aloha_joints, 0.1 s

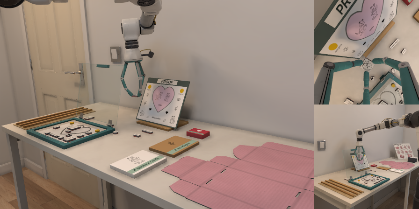R joints 15 92 -33 87 -90 73 43, 381 -597 143, -3 -4 -100, -69 72 -1, 30, tips 0 -18 199, 21 12 199, -19 10 200. Torso joints 499. Base. Camera -887 -423 394, 95 -20 -23, -22 -98 -4
[0.259, 1.600, -0.575, 1.514, -1.568, 1.277, 0.745, 0.17, 0.000, -0.018, 0.199, 0.021, 0.012, 0.199, -0.019, 0.010, 0.200, 0.499, 0.000, 0.000, 0.000]

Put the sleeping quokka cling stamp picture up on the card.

[0.190, 1.805, -0.779, 1.594, -1.403, 1.065, 0.599, 0.09, 0.000, -0.015, 0.198, 0.014, 0.009, 0.197, -0.011, 0.006, 0.197, 0.498, 0.000, 0.000, 0.000]
